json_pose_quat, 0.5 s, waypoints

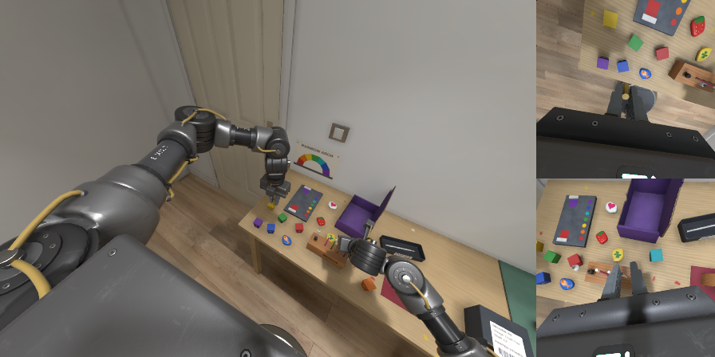R 552 -85 177, 62 11 -77, 22 -98 4, 17. L 550 234 233, 0 0 -100, -3 -100 0, 12. Base. Camera 122 38 828, 63 33 -70, 47 -88 0
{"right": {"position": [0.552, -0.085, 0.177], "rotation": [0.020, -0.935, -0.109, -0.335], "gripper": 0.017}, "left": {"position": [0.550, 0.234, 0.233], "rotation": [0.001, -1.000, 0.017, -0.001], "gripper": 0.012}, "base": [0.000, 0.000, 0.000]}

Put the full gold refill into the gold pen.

{"right": {"position": [0.546, -0.074, 0.174], "rotation": [0.030, -0.937, -0.084, -0.338], "gripper": 0.018}, "left": {"position": [0.550, 0.234, 0.232], "rotation": [0.001, -1.000, 0.018, -0.001], "gripper": 0.007}}
